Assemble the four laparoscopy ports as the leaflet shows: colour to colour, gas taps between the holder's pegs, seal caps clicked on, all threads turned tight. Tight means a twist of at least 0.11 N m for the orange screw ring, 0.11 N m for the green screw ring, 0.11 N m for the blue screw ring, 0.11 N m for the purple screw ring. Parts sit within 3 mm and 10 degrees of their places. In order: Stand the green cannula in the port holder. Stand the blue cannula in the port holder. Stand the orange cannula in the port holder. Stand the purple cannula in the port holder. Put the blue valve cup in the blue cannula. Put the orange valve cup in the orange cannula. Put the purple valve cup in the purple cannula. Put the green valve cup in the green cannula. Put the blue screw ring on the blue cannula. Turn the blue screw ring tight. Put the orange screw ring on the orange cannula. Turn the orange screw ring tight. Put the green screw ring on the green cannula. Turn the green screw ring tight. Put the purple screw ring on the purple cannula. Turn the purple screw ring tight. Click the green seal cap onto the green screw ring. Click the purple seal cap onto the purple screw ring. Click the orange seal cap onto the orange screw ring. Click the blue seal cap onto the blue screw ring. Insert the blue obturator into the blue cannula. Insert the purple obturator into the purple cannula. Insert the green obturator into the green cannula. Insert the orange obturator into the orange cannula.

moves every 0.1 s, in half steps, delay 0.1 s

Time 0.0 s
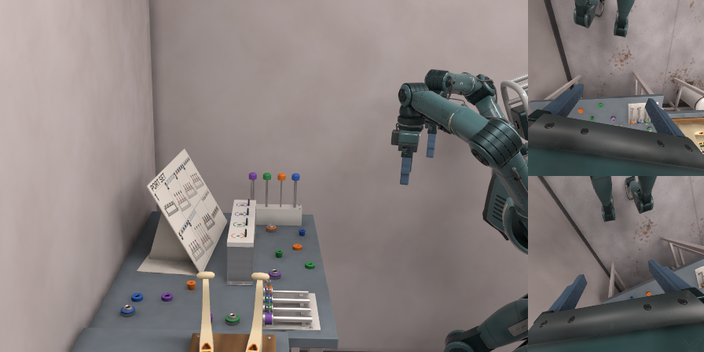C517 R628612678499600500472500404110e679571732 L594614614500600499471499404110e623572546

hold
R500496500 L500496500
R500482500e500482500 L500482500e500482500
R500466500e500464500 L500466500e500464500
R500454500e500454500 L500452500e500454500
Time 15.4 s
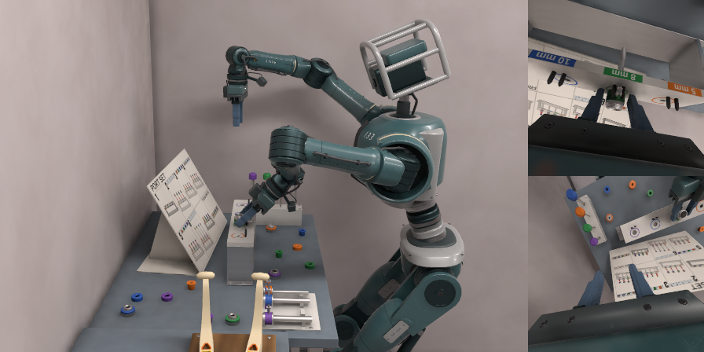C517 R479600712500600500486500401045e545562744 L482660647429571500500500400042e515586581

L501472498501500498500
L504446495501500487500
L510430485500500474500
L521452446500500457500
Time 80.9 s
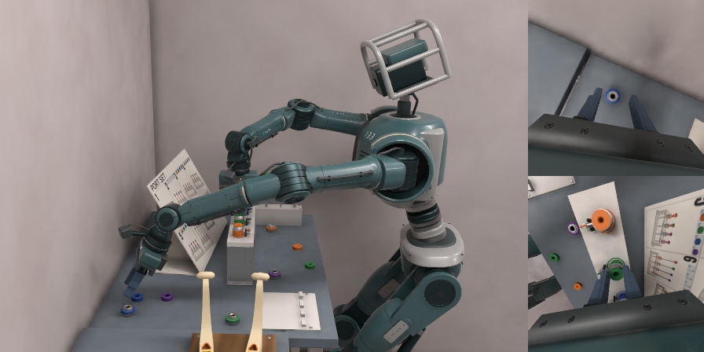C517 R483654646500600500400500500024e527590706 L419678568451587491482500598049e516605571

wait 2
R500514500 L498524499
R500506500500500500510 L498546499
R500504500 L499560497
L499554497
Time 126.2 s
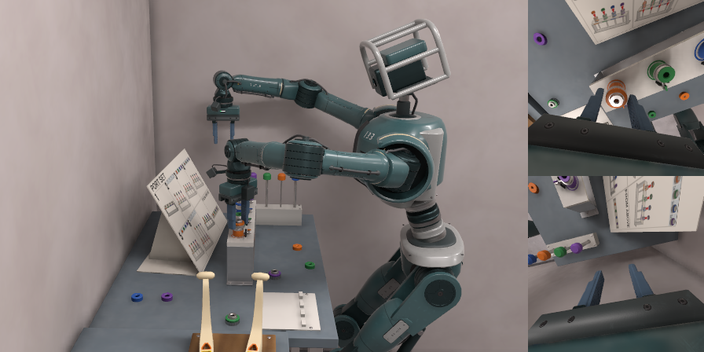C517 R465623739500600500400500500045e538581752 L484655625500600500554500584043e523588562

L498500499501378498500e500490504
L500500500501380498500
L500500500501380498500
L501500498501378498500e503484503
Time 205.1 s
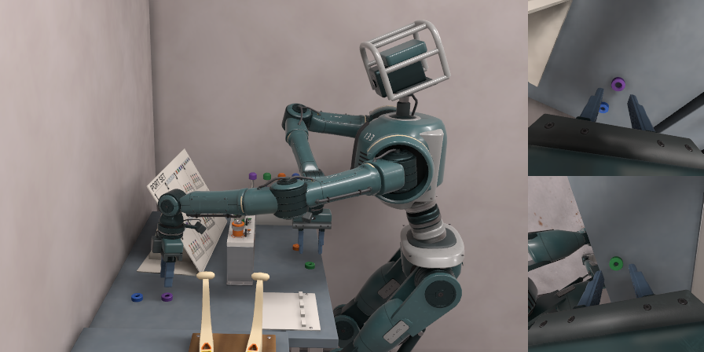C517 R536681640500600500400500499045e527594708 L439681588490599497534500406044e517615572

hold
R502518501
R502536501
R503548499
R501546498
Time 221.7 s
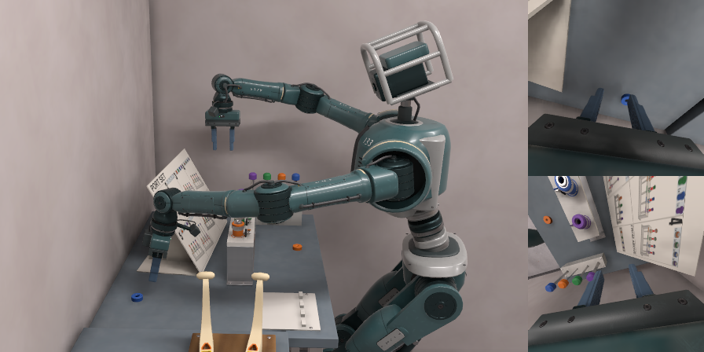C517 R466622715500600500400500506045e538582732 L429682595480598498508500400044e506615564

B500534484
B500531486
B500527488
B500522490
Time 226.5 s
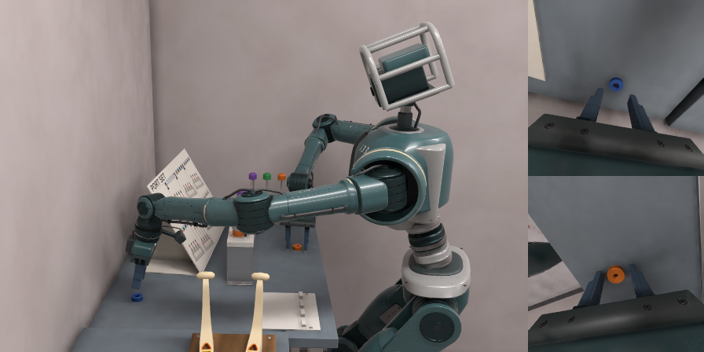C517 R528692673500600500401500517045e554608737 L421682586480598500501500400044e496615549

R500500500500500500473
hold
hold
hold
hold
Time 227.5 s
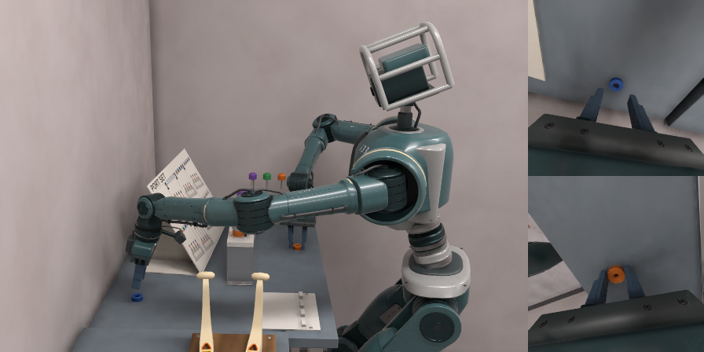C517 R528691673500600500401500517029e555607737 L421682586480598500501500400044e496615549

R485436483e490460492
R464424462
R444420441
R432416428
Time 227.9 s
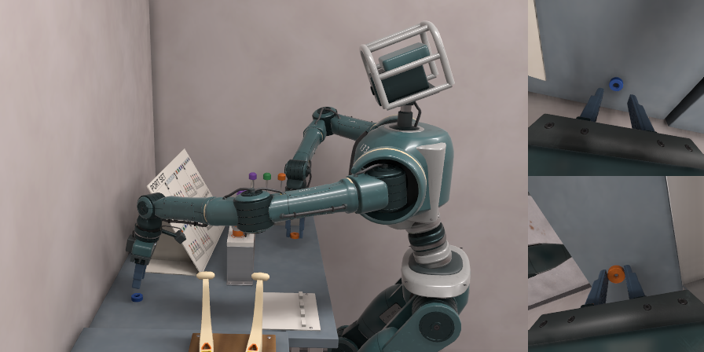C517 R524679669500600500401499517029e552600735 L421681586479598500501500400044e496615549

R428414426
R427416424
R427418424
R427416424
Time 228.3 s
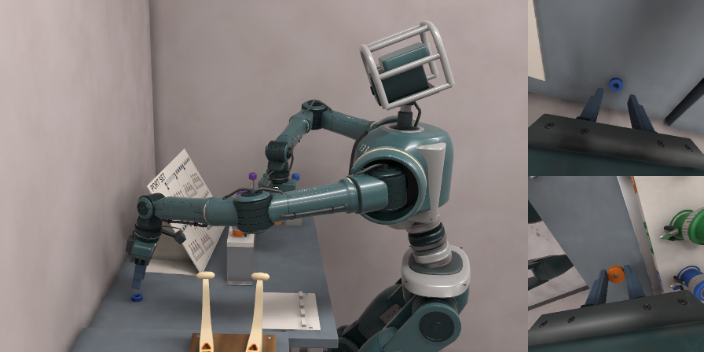C517 R509660653500600501401500517029e540592720 L421682586480598500501500400044e496615550

R427416424
R426418426497500501500
R428424426
R438454434
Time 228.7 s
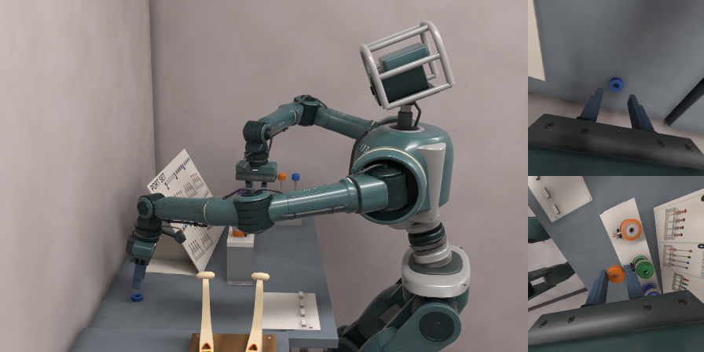C517 R494642636500600500401500517029e532586702 L421682586480598500501500400044e496615549

R450490448
R468518472
R488530491
R497524501
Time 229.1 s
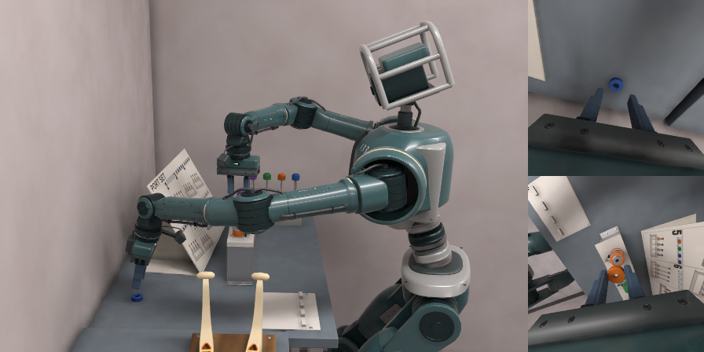C517 R483638625500600500401500517029e528586686 L421682586480598500501500400044e496615549

R499512502
hold
hold
hold
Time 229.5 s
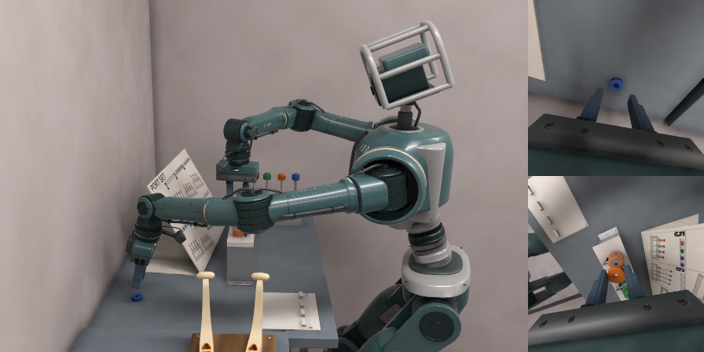C517 R483641625500600500401500517029e528587686 L421682586480598500501500400044e496615549

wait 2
R500520500
R500538500
R501540498
R501532498501500498500e500508496
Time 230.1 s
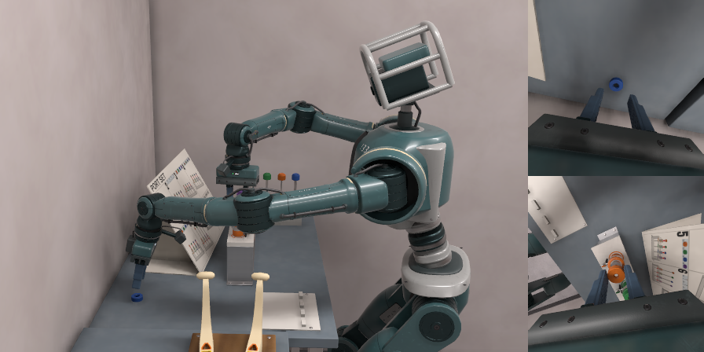C517 R483645625499600500401500517029e527589687 L421682586480598500501500400044e496615549

R500524500
R500520500
R500518500
R500520500
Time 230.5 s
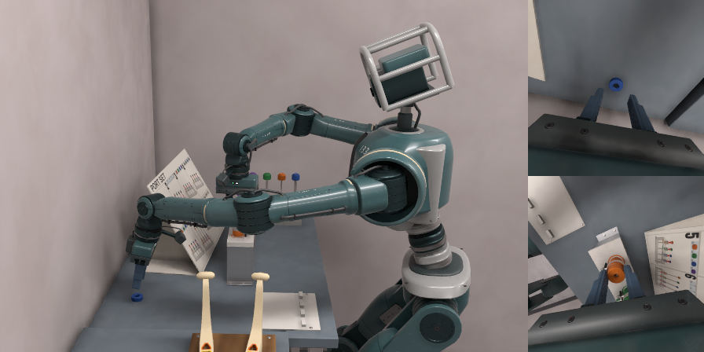C517 R483651625500600500401500517029e527591686 L421682586480598500501500400044e496615549

R500522500
R500526500
R500528500
R500530500
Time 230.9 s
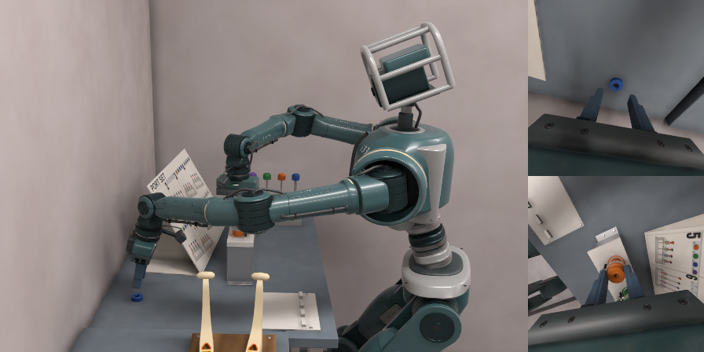C517 R483651625500600500401499517029e527591686 L421681586479598500501500400044e496615549

hold
hold
hold
R500514500 L496520500
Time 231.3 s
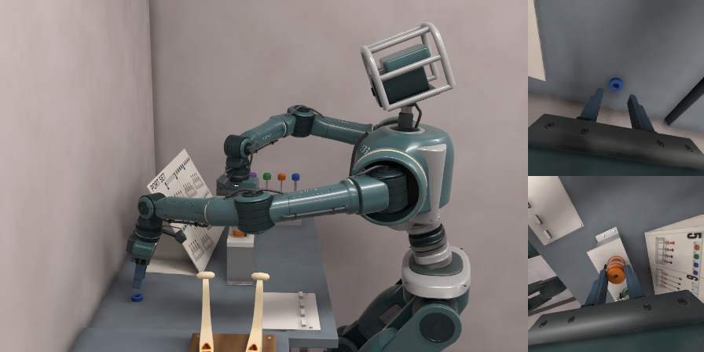C517 R483652625499600500401499517029e527592686 L421681586479598500501500400044e496615549

R500506500501500498511 L493538502
R500504500 L493548502
L495546502
L498534499
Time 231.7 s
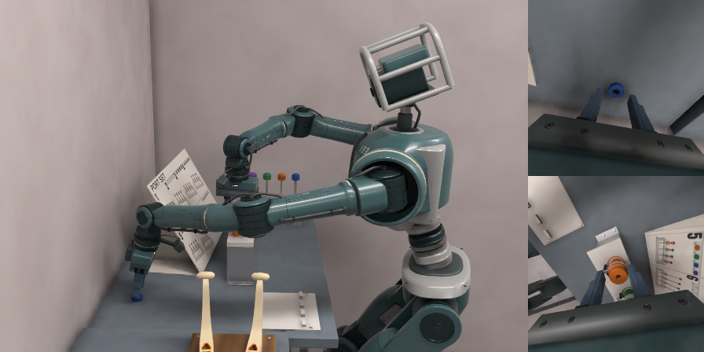C517 R483652625500600500401500517040e527592686 L420689586480598500501500400044e496618552

L500520500
hold
L500502500
L500502500
hold
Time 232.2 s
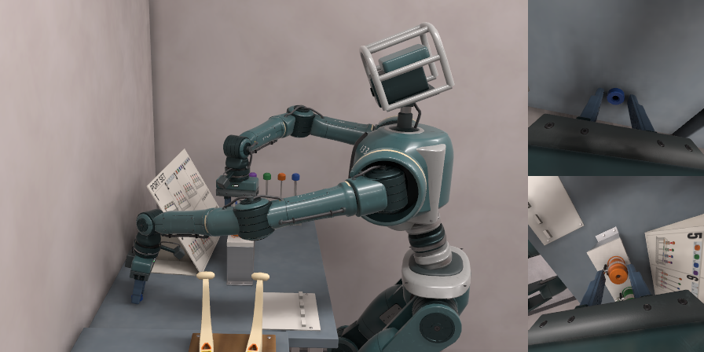C517 R483652625500600500401500517040e527592686 L420693586480598500501500400044e496621554

hold
hold
L500500500499502502475
R500500500500500500503
R500490500
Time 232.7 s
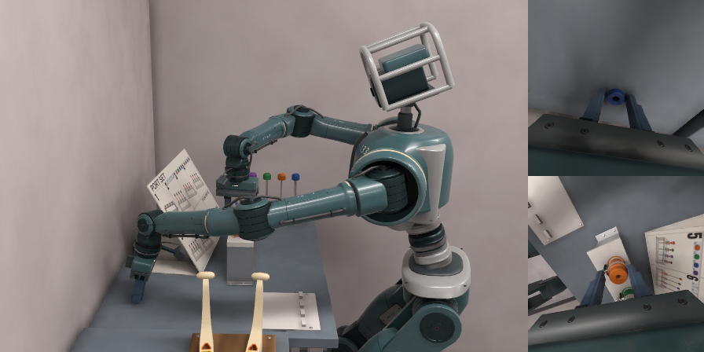C517 R483652625500600500401500517040e527592686 L420693586479598500500500400034e496621553

R501474503500502500500
R508452518498508499500
R516438541500512500500
R532450577500516500500 L500492500
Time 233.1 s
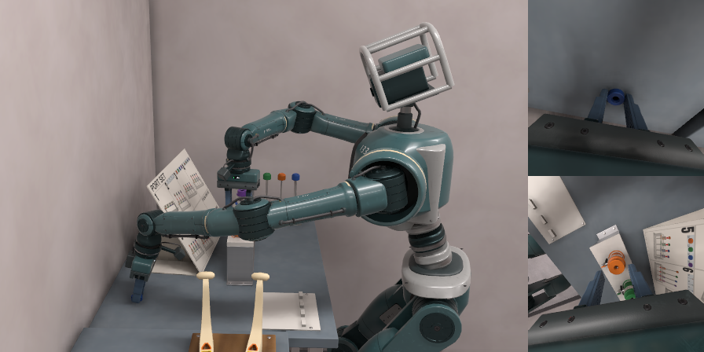C517 R484645628500600500402500521043e528589688 L420693586479598500500500400030e497621553

R545468604500520500500 L500480500
R552480619500522500500 L503460503
R555482623501522498500 L509440510
R556482624501522498500 L522422526501500498500
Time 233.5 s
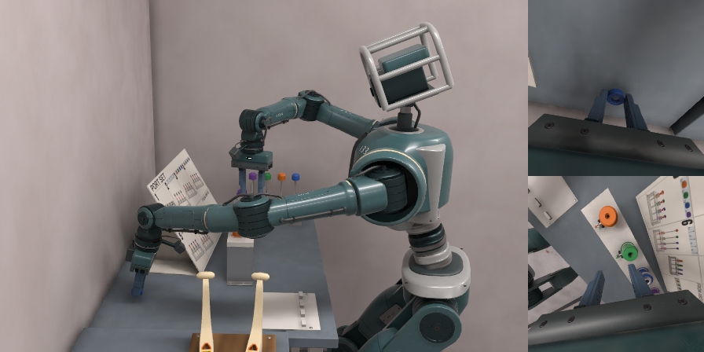C517 R494638650499600500406499535043e536583708 L420687587479598500500500400030e496619552

R555482623501522498500e582490602 L536412544
R554482625501522498500 L554420569
R556480625501522498500 L569434586
R556482625501522498500 L576444595
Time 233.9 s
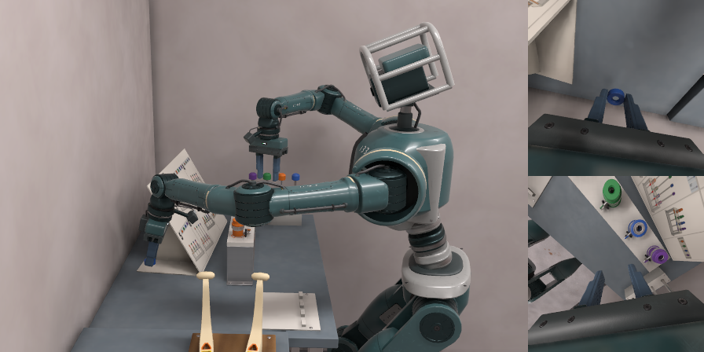C517 R505634676500600500413500549043e553582730 L429669598479598500500500400030e496610548

R554482625503522499500 L579446598
R553482622502522501500 L578448596
R554482625500522500500e604518546 L578448596
R556482625501522498500 L578446597
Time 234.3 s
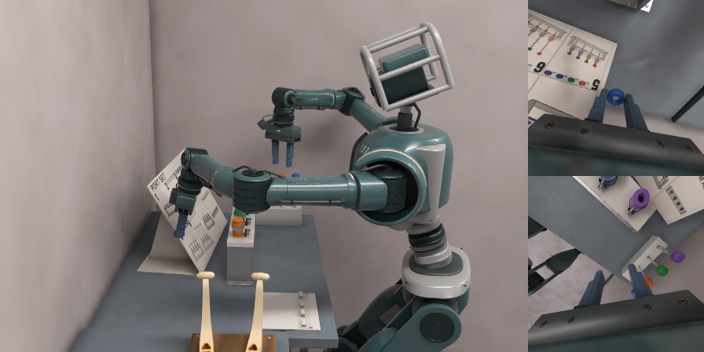C517 R517630702499600500422500563043e574586745 L445658619478598500500500400030e495604553

R553486620501522498500 L579446598
R543514599501520498500 L578446597499500497500
R531542573503518499500 L576448595
R517552539503512499500 L576448597
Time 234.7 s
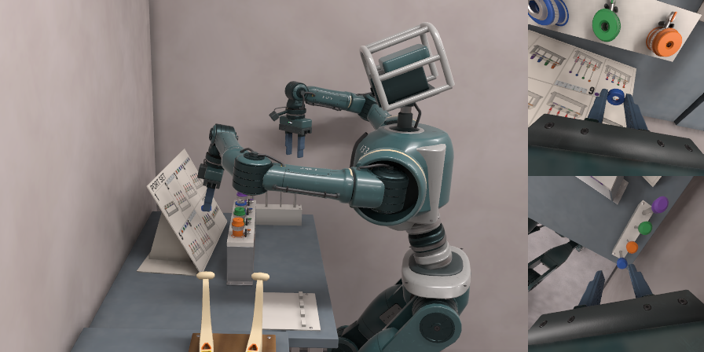C517 R527630725500600499433500574043e594592752 L462646640479598500500500400030e494598566

R506544513 L576448597
R499526502 L576450595
R500510500 L570462588
L550502563
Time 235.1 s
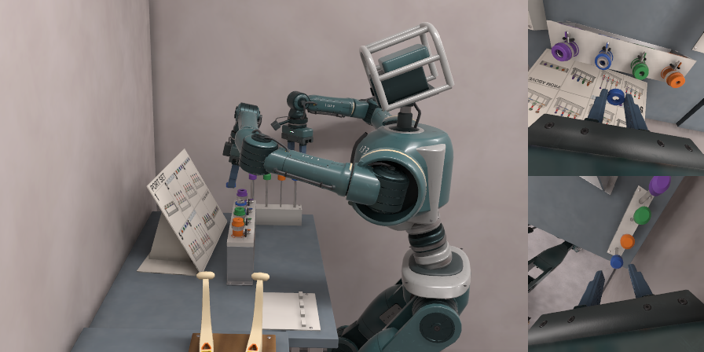C517 R528638729500600500436500577043e598596753 L478635660479598500500500400030e498592585

L528538537
L509544514
L503528503
L500514500
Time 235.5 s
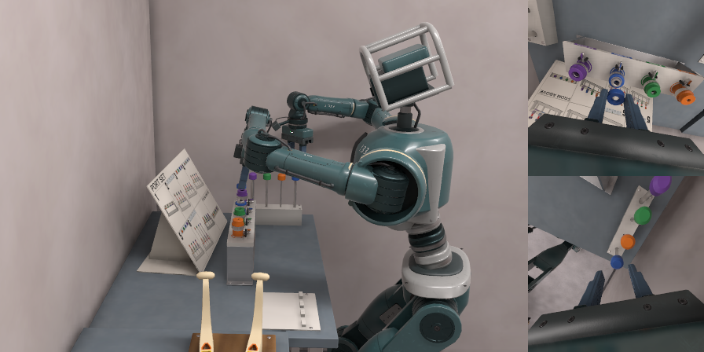C517 R528638728500600500436500577043e599596753 L484641668479598500500500400030e500593593

hold
hold
hold
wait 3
L500518500
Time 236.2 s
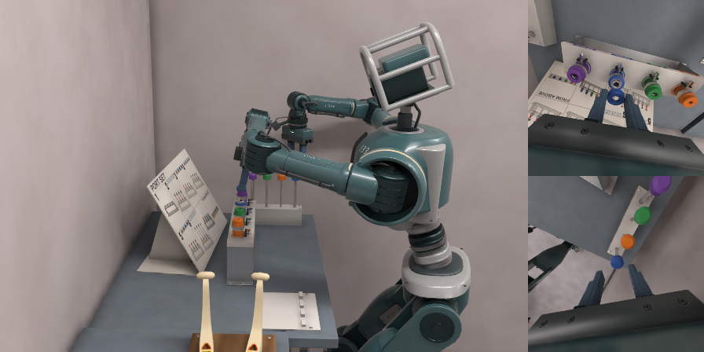C517 R528638728500600500436500577043e599596753 L483642667479598500500500400030e500594593

L499536502
L499540502
L500532500
L500520500
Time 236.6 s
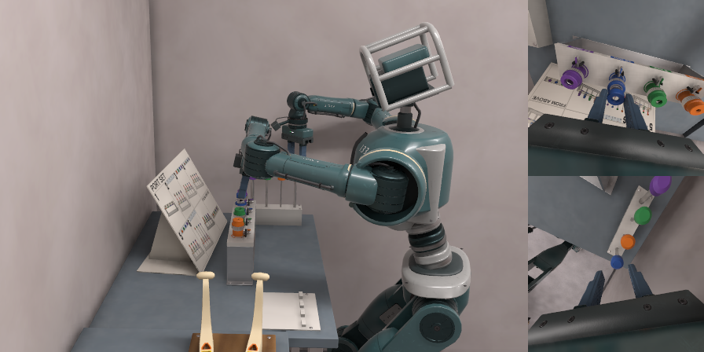C517 R528638728500600500436500577043e599596753 L483648668479598500500500400030e500597593

L498512499
L500508500
L500506500
L500504500
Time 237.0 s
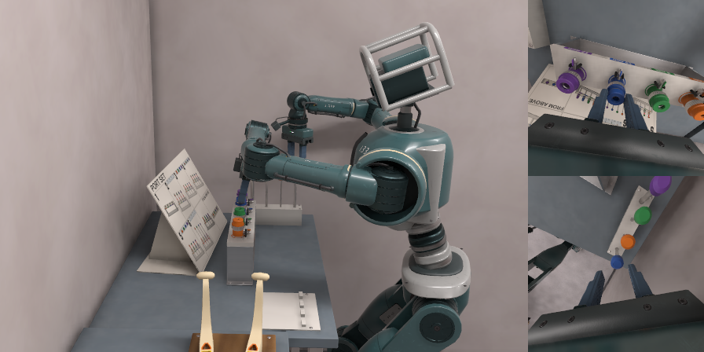C517 R528638728500600500436500577043e599596753 L483651668479598500500500400030e499598593

hold
hold
hold
L500502500
L500504500
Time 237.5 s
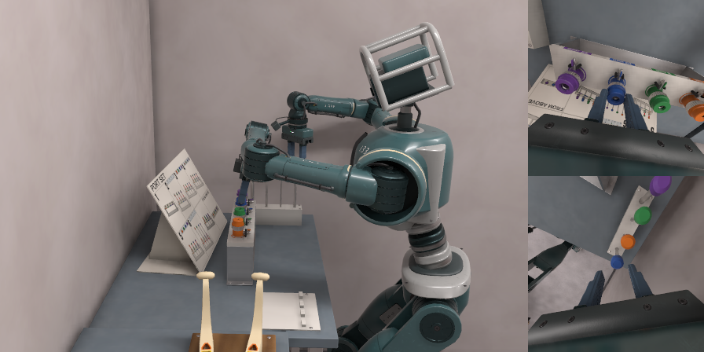C517 R528638728500600500436500577043e599596753 L483651668479598500500500400030e499599593

L500510500
L500516500
L500522500
L500526500
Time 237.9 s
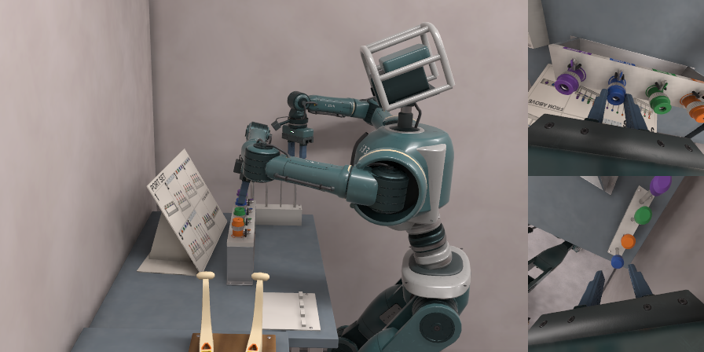C517 R528638728500600500436500577043e599596753 L483652668478598501500501400030e499599593

L500530500
hold
L500530500
hold
hold
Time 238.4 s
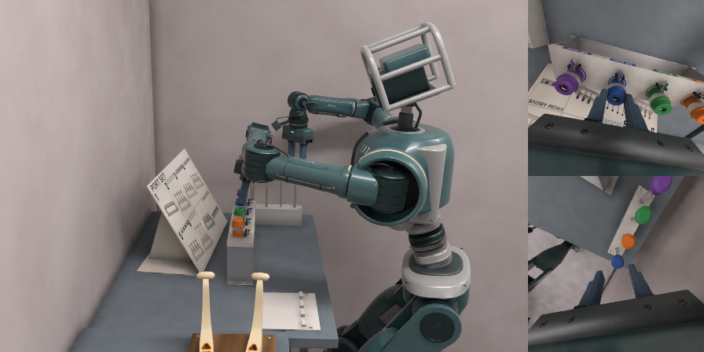C517 R529638728500600500436500577043e599596753 L483652668478598501500501400030e499599593

hold
R495522502 L500514500
R495542502 L500506500499500497510
R497554503 L500502500
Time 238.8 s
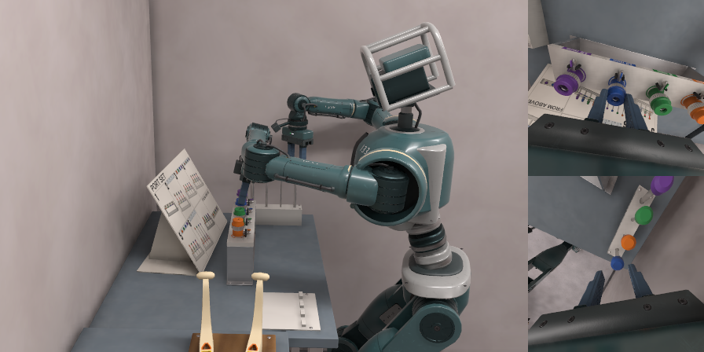C517 R528641728500600500436500577043e599596753 L483652668478598500500501400030e499599593

R497552501
R500540500
R500526500
R500514500
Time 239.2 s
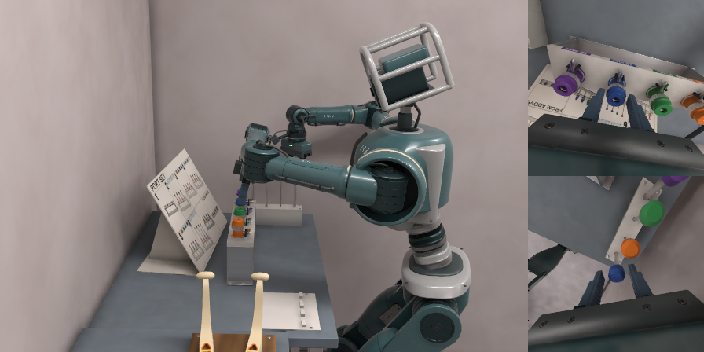C517 R528650729500600500436500577043e599599753 L483653668479598500500500400040e499599593

hold
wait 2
R500498500500500500473
Re498494499
R500500500
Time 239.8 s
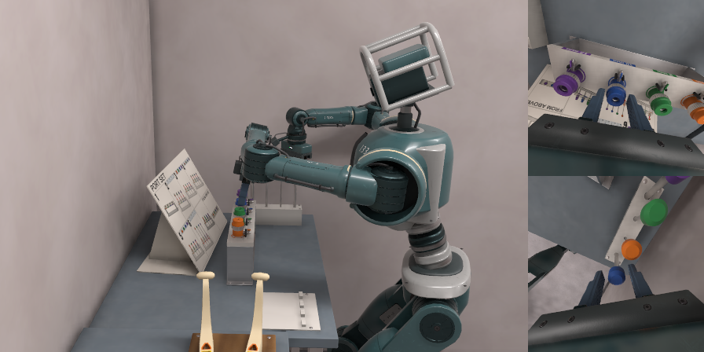C517 R528651729500600500436500577043e599599753 L483653668479598500500500400040e499599593

hold
hold
hold
hold
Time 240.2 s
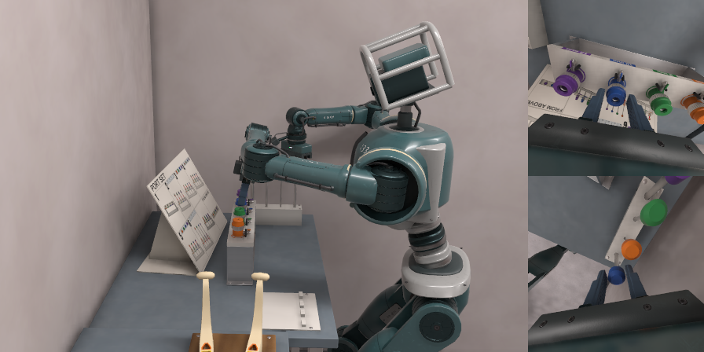C517 R528651729500600500436500577028e599599753 L483653668479598500500500400040e499599593

hold
L500494500500500500505
L500482500
L506464491499502497500
